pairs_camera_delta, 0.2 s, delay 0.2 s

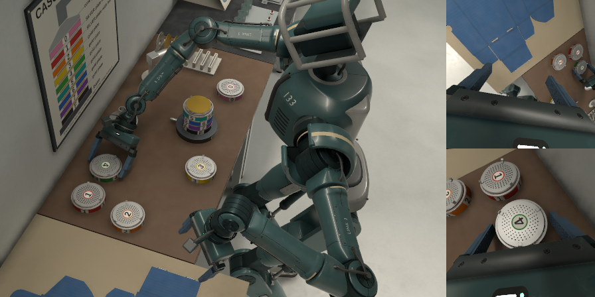R -357 52 1741, -43 90 10, -85 -44 29, 110. L -66 240 1292, -44 53 73, -40 -84 37, 110. Base. Camera 2141, 9 -66 -74

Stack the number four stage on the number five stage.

R: position x=+0 y=+0 z=+0 rotation rx=+0.0 ry=+0.3 rz=+0.3 grip=-22 | L: position x=+0 y=+0 z=+0
